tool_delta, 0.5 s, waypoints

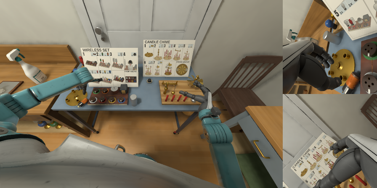R 239 365 315, -59 6 81, 81 6 59, 96, tips 15 -12 123, 21 106 124, 4 106 125. L -401 508 411, -28 95 -16, 70 9 -71, 37, tips 15 -21 124, 21 -73 125, 5 -73 125. Base. Camera 626, 0 80 60, 100 0 0

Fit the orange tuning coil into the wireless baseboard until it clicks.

R500500500 L489505574502500504500t500500500i500500500m500500500 B500500500
